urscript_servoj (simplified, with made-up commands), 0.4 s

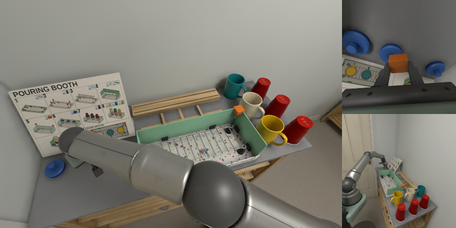R joints -4 56 -11 55 2 51 22, 795 -39 92, 31 -14 -94, 40 92 0, 37. Torso joints 520. Base. Camera 412 101 682, 22 -58 -78, -94 -35 -1
servoj([-0.0730, 0.9787, -0.1896, 0.9581, 0.0309, 0.8927, 0.3899])
rq_move(169)
set_torso([0.520])
set_base([0.000, 0.000, 0.0000])

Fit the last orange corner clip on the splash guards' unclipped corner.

servoj([-0.1292, 0.9460, -0.3104, 1.0021, 0.0392, 0.9450, 0.6879])
rq_move(176)
set_base([0.000, 0.000, -0.0002])
